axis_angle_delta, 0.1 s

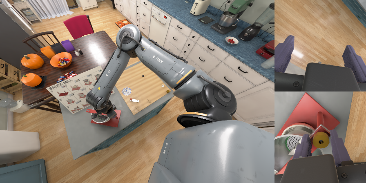R 422 -115 1063, 0 0 -100, -93 37 0, 38. L 385 370 1330, 0 0 -100, 0 -100 0, 94. Base. Head -63 63. Camera 189 -56 1740, 21 -40 -89, -89 -45 0

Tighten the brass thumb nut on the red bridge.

right position: 0.0 0.0 0.0; rotation: 0.00 0.00 1.00 24.5
left position: 0.0 0.0 0.1
base: 0.0 0.0 0.0
head: 0.1 0.0
